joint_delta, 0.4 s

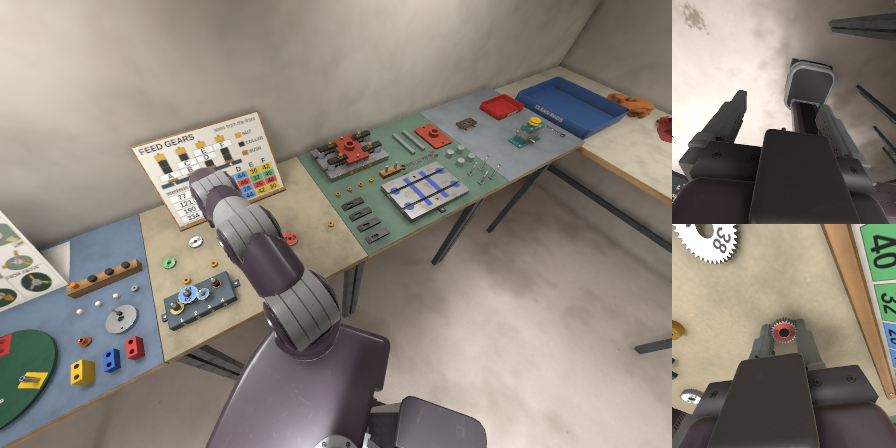R joints 33 75 13 43 0 48 -56, 515 -480 15, 0 0 -100, 39 -92 0, 31. L joints 18 17 5 126 0 32 -18, 357 283 237, 0 0 -100, 0 -100 0, 94. Torso joints 820. Base. Head -72 54. Camera -35 -70 826, 17 -55 -81, -95 -30 0

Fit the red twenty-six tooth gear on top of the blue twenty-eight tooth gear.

R478435540562500463522469 L501500500500500500499500 B500500500
